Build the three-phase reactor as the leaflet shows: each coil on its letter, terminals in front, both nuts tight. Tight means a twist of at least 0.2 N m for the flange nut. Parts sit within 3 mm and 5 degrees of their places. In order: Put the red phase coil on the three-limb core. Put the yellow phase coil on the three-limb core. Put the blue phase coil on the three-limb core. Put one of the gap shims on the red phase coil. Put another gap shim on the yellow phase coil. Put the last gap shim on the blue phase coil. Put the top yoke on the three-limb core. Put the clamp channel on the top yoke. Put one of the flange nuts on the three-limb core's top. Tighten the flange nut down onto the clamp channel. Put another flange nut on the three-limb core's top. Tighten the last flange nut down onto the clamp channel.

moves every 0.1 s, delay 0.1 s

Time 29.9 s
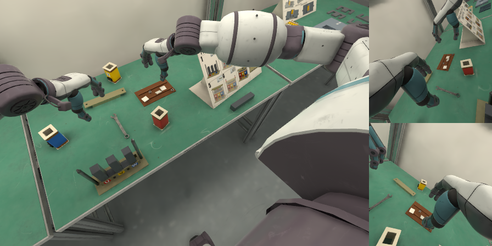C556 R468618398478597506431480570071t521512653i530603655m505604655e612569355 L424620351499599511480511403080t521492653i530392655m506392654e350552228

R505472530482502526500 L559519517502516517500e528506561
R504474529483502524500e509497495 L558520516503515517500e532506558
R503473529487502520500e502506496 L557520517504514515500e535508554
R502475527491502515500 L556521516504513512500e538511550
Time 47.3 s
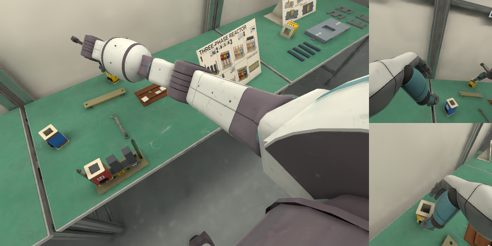C556 R398656449463591520550501587080t521508653i530608655m505608655e501596350 L330598299533571562572524435071t522488653i530396655m506396655e357538140

R496514502
R498510501
hold
hold
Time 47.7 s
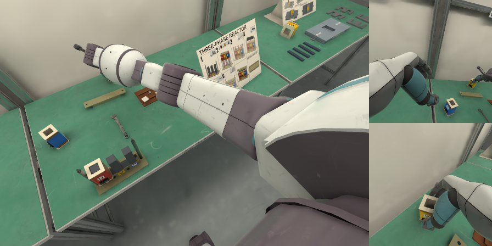C556 R396664450462590520550501587080t521508653i530608655m505608655e494595347 L330598299533571562572524435071t522488653i530396655m506396655e357538140

R499500500
Rt500502500i500499500m500498500
Rt500506500i500496500m500495500
Rt500509500i500492500m500491500
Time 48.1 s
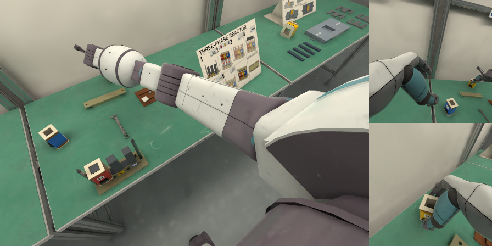C556 R395665450462590521550501587080t521508653i530608655m505608655e494595347 L330598299533571562572524435071t522488653i530397655m506396655e357538140

Rt500511500i500490500m500489500
Rt500511500i500489500m500489500
Rt500510500i500489500m500489500
Rt500509500i500489500m500499500
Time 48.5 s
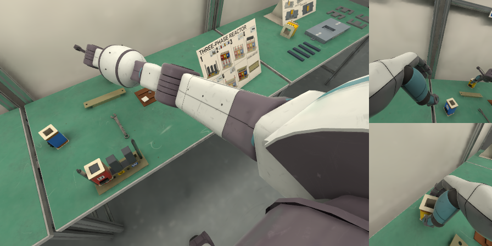C556 R395664450462590521550501587058t521519653i530598655m505597655e494595347 L330598299533571562572524435071t522488653i530397655m506396655e357538140

R500500499t500502500i500497500m500497499
Rt501514498i499491498m500494498
Rt502525494i499483496m501489497
Rt502529493i499480495m501488497
Rt502530492i500477495m501486496
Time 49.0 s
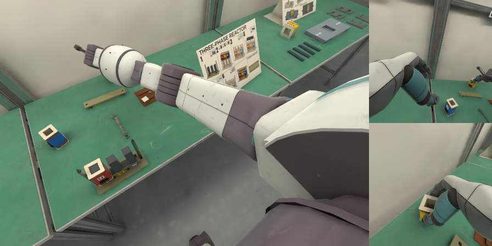C556 R396664450462590521550501587051t521523653i530594655m506595655e494595347 L330598299533571562572524435071t522488653i530397655m506396655e357538140

Rm500486497
hold
Rt502530493
R499499499
R499495499e504498505
R499490499
R500482498
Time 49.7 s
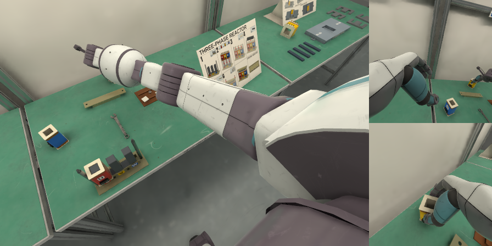C556 R396664449463591521550501587051t521523653i530593655m506594655e495594347 L330598299533571562572524434071t522488653i530397655m506396655e357538140

R502474494
R506468480500498500500
R510467466500495500500
R513468456500492500500e551517510
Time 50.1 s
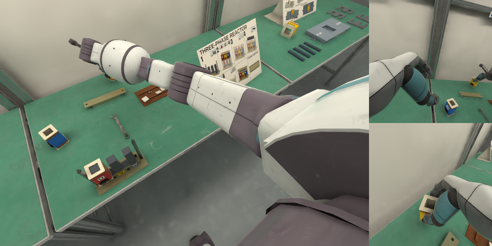C556 R397653444462590520548500588051t521522653i530593655m505594655e503596351 L330598299533571562572524434071t522488653i530397655m506396655e358538139

R515472449499489500500e552515508
R516476444499486500500e552513506
R515478442499483500500e551510505
R516479442498482500500e547506504
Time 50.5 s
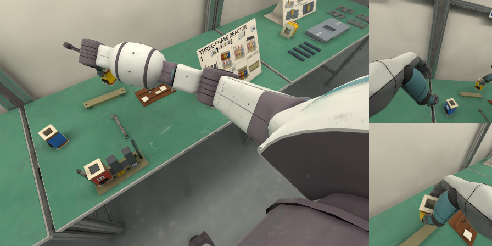C556 R404642421460590515532499595051t521522653i530593655m505594655e525603354 L330598299533571562572524435071t522488653i530396655m506396655e357538139

R516481441498482500500e544504502
R516482441499482500500e541502501
R516484440499482500500e537500501
R516484440498482500500e535499501
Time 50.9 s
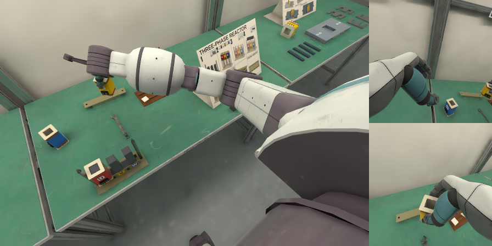C556 R411635396457590504507499600051t521522653i530593655m505594655e544606355 L330598299533571562572524434071t522488653i530397655m506396655e357538140

R516484440498482500500e532497501
R516484440499482500500e529496501
R515485440499482500500e526496500
R515487439498482500500e523496500 L500500499
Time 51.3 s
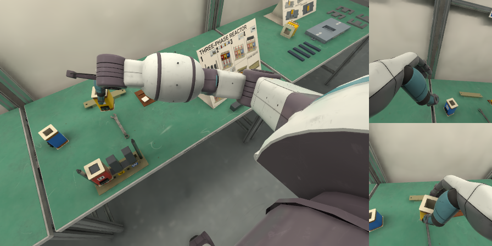C556 R418629369458590493481499598051t521522653i530593655m505594655e558605356 L330598299533571562572524435071t522488653i530396655m506396655e357538140

R515487440499482500500t505531493i499479496e521495500
R516489440499482500500e518496499
R515489440499482500500e515497499
R515493439498485499500e510501498
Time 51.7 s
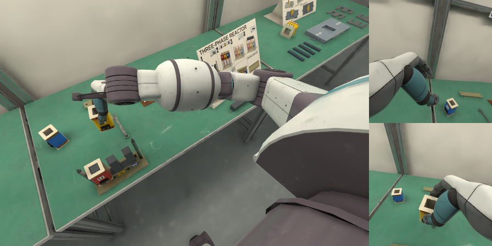C556 R425625343461591483456498590051t522522653i530593655m505593655e567604355 L330598299533571562572524435071t522488653i530396655m506396655e357538140

R515496441498488500500e505504496
R513501448499491500500e503508494
R511507457499494500500e501511492
R506509473e501510492
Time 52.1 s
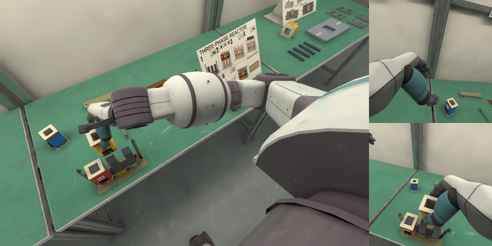C556 R432625319465591477443499582051t522522653i530593655m505593655e570606353 L330598299533571562572524434071t522488653i530397655m506396655e357538140

R503512486e502508494
R501506495e501503497
Rt502532492e501500499
hold
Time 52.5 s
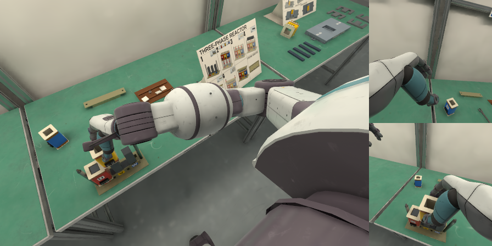C556 R433629313465591476442499581051t522522653i530593655m505593655e570610350 L330598299533571562572524435071t522488653i530397655m506396655e357538140

hold
hold
hold
R501501500
R501505501
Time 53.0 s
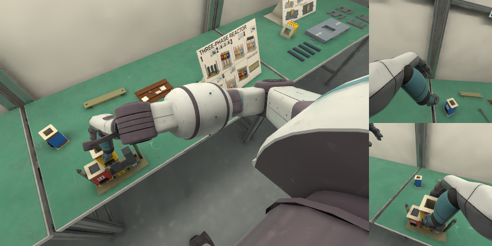C556 R433630314465591475442500581051t521522653i530593655m505593655e571610350 L330598299533571562572524435071t522488653i530397655m506396655e357538140

R500507501
R500506500
R501505500
R501506500
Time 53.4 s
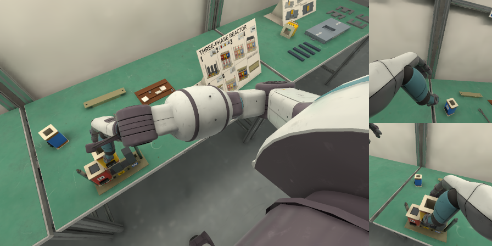C556 R433633314465591475441500581051t521522653i530593655m505593655e572611349 L330598299533571562572524435071t522488653i530396655m506396655e357538140

R500511500
R500518500e505504495
R501525500e508506493
R501530500e509508491
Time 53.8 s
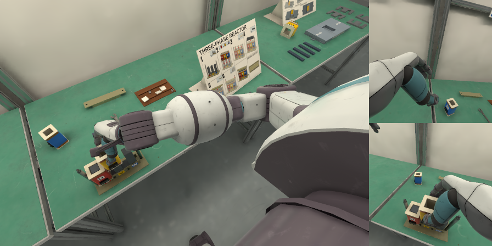C556 R433639314466591475441500581051t521522653i530593655m505593655e573613347 L330598299533571562572524435071t522488653i530396655m506396655e357538140

R501531499e508508491
R500525500e506507492
R500518499e504505494
R500511499e503503496
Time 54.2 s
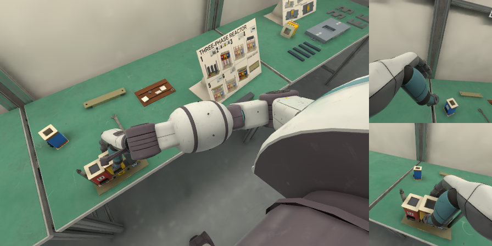C556 R433652314465591475442500581051t521522653i530593655m505593655e577616343 L330598299533571562572524435071t522488653i530396655m506396655e357538140

R500503500e501501499
hold
R500501499
hold
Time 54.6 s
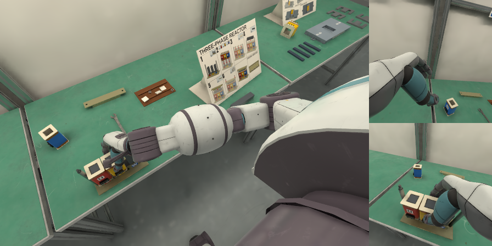C556 R433655314465590475442500581051t521522653i530593655m505593655e577617343 L330598299533571562572524434071t522488653i530397655m506396655e357538140

R500498500
hold
hold
hold
R500498500
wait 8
R500500500t502518497i500489498m500493498
Rt500502500i500499500m500499500
Rt500499500i500501500m500501500
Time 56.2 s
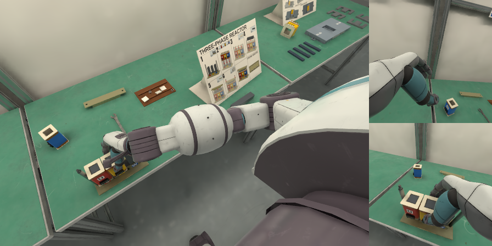C556 R433655314465590475442500581051t521521653i530593655m505593655e577617342 L330598299533571562572524435071t522488653i530397655m506396655e357538140

hold
Rt500500499i500501500m500501500
Rt500499500i500501500m500501500
Rt500496500i500504500m500505500
Rt501494500i500508499m500507499
Rt501493500i500508499m501508499
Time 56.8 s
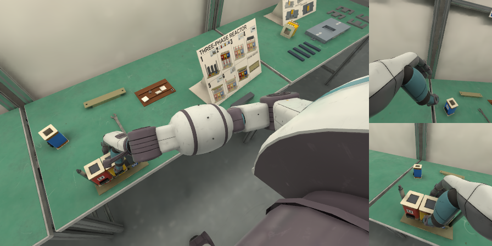C556 R433655314465590475442500581060t521517653i530597655m505598655e577617343 L330598299533571562572524435071t522488653i530397655m506396655e357538140

Rt501496500
Ri500502500m501502500
hold
hold
Rt500501500
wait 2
R500496499t500497500i500503500m500503500
R500491499t500495500i500505500m500505500
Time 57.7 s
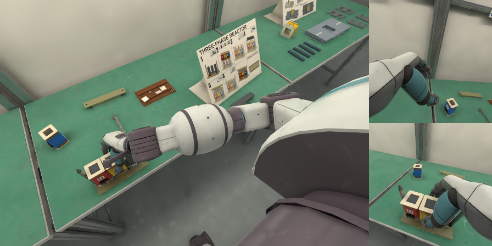C556 R433655314465590475442500581070t522513653i530604654m506604654e577617343 L330598299533571562572524435071t522488653i530396655m506396655e357538140

R499484500i500504500
R496479501500499499500
R488476505502495497500
R479476508504490495500e469483523
